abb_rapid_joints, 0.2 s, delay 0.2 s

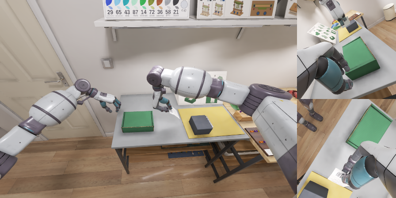R joints 86 36 -81 102 71 -102 -25, 617 -173 1002, -2 -75 -66, 2 66 -75, 0, tips 22 48 152, 30 64 155, 6 64 153. L joints 58 45 -46 87 98 -73 -62, 690 207 939, 1 -14 -99, -7 99 -14, 25, tips 22 -35 153, 30 -81 155, 6 -81 155. Torso joints 540. Base. Camera 149 -6 1524, 74 -6 -67, -8 -100 0
T_ROB_R: MoveAbsJ [85.9,36.4,-81.2,102.0,71.0,-101.8,-24.8], vmax, fine, tool0;
T_ROB_R: g_MoveTo 0.0;
T_ROB_R: Set_thumb [21.5,47.6,152.3];
T_ROB_R: Set_index [30.1,64.5,154.5];
T_ROB_R: Set_middle [6.1,63.7,153.0];
T_ROB_L: MoveAbsJ [58.0,44.9,-45.5,86.6,98.0,-72.9,-62.3], vmax, fine, tool0;
T_ROB_L: g_MoveTo 25.1;
T_ROB_L: Set_thumb [21.9,-35.2,153.3];
T_ROB_L: Set_index [29.7,-80.8,154.6];
T_ROB_L: Set_middle [6.0,-80.7,154.7];
Set_torso [539.8];
Set_base [0.0,0.0,0.0];

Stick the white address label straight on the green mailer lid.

T_ROB_R: MoveAbsJ [87.5,33.5,-84.1,104.2,69.5,-99.9,-37.0], vmax, fine, tool0;
T_ROB_R: Set_thumb [22.3,52.7,150.7];
T_ROB_R: Set_index [29.9,61.0,153.3];
T_ROB_R: Set_middle [6.3,61.0,151.5];
T_ROB_L: g_MoveTo 24.9;
T_ROB_L: Set_thumb [21.8,-35.3,153.3];
T_ROB_L: Set_index [29.6,-81.2,154.6];
T_ROB_L: Set_middle [6.0,-80.6,154.8];
